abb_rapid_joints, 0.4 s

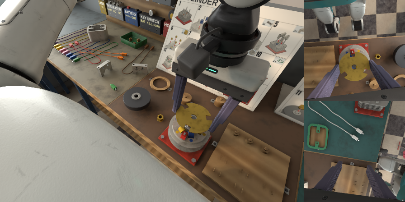R joints 130 53 -109 119 -63 91 -27, 364 -220 992, 0 0 -100, -100 1 0, 70. L joints 111 30 -88 118 111 -92 -89, 338 80 975, 0 0 -100, -4 100 0, 84. Torso joints 290. Base. Camera 130 47 1253, 50 39 -77, 61 -79 0
T_ROB_R: MoveAbsJ [129.7,52.9,-109.1,119.2,-63.2,90.8,-27.2], vmax, fine, tool0;
T_ROB_R: g_MoveTo 69.7;
T_ROB_L: MoveAbsJ [110.8,30.1,-88.1,117.7,111.5,-92.2,-89.1], vmax, fine, tool0;
T_ROB_L: g_MoveTo 83.6;
Set_torso [289.5];
Set_base [0.0,0.0,0.0];

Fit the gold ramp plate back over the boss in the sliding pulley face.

T_ROB_L: MoveAbsJ [109.7,30.1,-88.8,118.5,110.0,-91.4,-88.7], vmax, fine, tool0;
T_ROB_L: g_MoveTo 72.7;
